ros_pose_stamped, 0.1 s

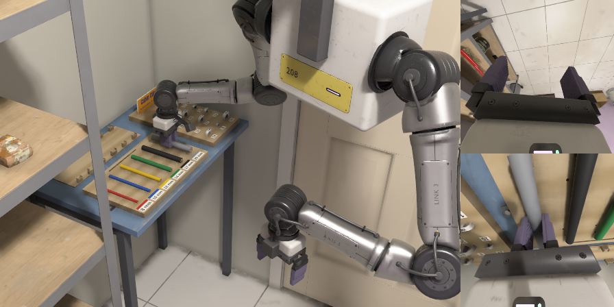R 82 -584 839, 0 -1 -100, 94 34 -1, 19. L 275 111 932, 0 0 -100, 0 100 0, 94. Base. Camera 1010 742 1903, -55 -61 -57, -75 66 2
right_pose: {position: {x: 0.0820, y: -0.5843, z: 0.8392}, orientation: {x: 0.573, y: 0.820, z: -0.005, w: 0.001}}
right_gripper: {position: 0.0188}
left_pose: {position: {x: 0.2747, y: 0.1106, z: 0.9325}, orientation: {x: 0.000, y: -1.000, z: 0.000, w: 0.000}}
left_gripper: {position: 0.0940}
base: {forward: 0.0000, left: 0.0000, turn_left: 0.000}

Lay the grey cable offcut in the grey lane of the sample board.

right_pose: {position: {x: 0.0820, y: -0.5843, z: 0.8342}, orientation: {x: 0.573, y: 0.820, z: -0.005, w: 0.000}}
right_gripper: {position: 0.0338}
left_pose: {position: {x: 0.2747, y: 0.1104, z: 0.9328}, orientation: {x: 0.000, y: -1.000, z: 0.000, w: 0.000}}
